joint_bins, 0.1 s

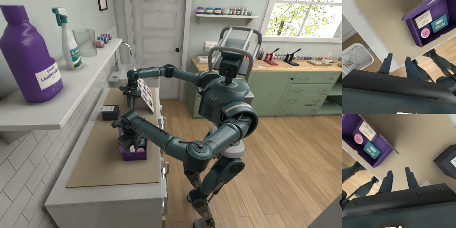R joints 93 41 -86 79 95 -85 -17, 567 -209 1055, 12 19 -98, 83 -56 -1, 34. L joints 94 42 -87 84 98 -88 -2, 536 201 1055, 5 -16 -99, -71 -70 8, 36. Torso joints 434. Base. Camera 448 818 1671, -12 -82 -55, -99 12 4

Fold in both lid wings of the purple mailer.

128 115 131 108 132 122 99 78 128 121 130 116 129 126 110 83 128 128 128 128
